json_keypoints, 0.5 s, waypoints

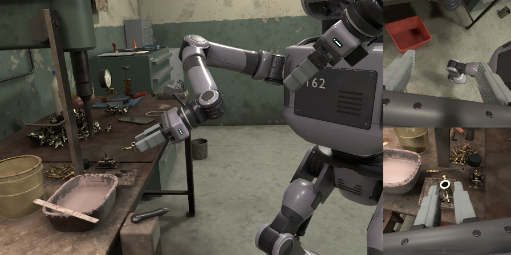R 590 -265 95, 76 -50 -42, -47 -87 17, 23. L 414 89 284, -7 -74 -67, -96 -13 24, 94. Camera 963 434 386, -58 -75 -31, -78 62 -5
{"right": {"points": [498.8, -205.3, 145.5, 600.1, -246.1, 91.2, 579.5, -283.6, 98.4]}, "left": {"points": [422.5, 178.4, 364.0, 359.3, 82.2, 297.7, 469.0, 96.5, 270.3]}}

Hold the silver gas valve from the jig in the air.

{"right": {"points": [441.2, -254.3, 151.2, 547.8, -253.4, 95.1, 549.7, -272.5, 102.3]}, "left": {"points": [442.0, 96.2, 309.2, 414.0, 7.0, 229.4, 467.5, 5.4, 230.3]}}
